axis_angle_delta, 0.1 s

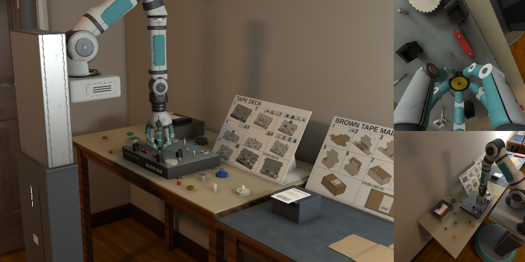R 371 -46 885, 0 0 -100, -2 100 0, 32, tips 0 -24 147, 23 -7 147, 14 19 147, -14 19 146, -23 -7 146. Base. Camera -732 -1683 1484, 60 76 -26, 78 -62 0

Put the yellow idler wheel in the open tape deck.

position: 0.0 0.0 -0.6; rotation: -0.83 -0.35 0.44 0.1; gripper: 1.7; thumb: 0.0 0.9 -0.4; index: -1.3 0.4 -0.6; middle: -0.6 -1.1 -0.5; ring: 0.6 -1.1 -0.6; little: 1.3 0.5 -0.7
